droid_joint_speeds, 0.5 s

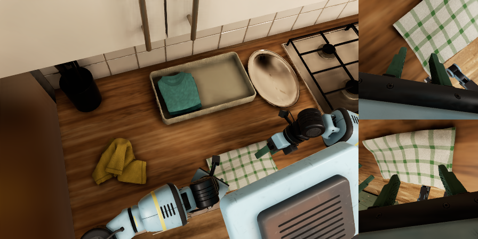R joints 120 47 -76 113 108 -78 61, 461 -118 982, -4 46 -89, 7 -88 -47, 72. L joints 135 46 -94 132 -97 65 -139, 434 89 966, 31 -36 -88, -76 -66 0, 43. Torso joints 363. Base. Camera 253 279 1944, 40 -13 -91, -29 -96 1

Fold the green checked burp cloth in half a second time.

[0.30, -0.51, -0.25, -0.09, -0.17, -0.30, 0.57, 0.17, 0.03, 0.04, 0.01, 0.19, -0.12, 0.02, 0.25, 0.17, -0.001, 0.000, 0.000, 0.000]
